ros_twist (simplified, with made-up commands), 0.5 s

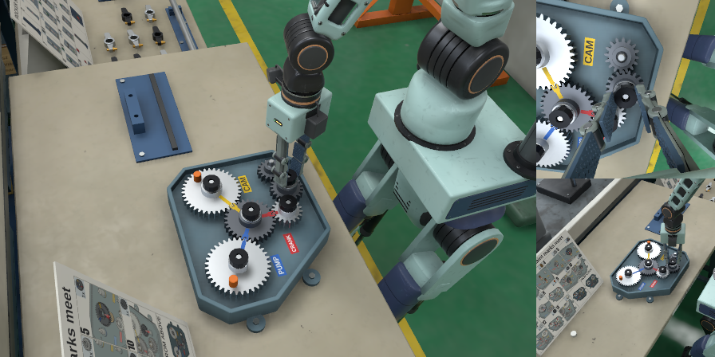R 298 -32 101, 0 -1 -100, -91 -42 0, 31. Base. Camera 605 551 828, -27 -60 -75, -94 34 7

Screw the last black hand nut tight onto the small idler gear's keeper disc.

twist: {linear: {x: 0.000, y: 0.000, z: 0.000}, angular: {x: 0.00, y: 0.00, z: 0.00}}
gripper: {position: 0.046}
cmd_vel: {linear: {x: 0.000, y: 0.000}, angular: {z: 0.000}}
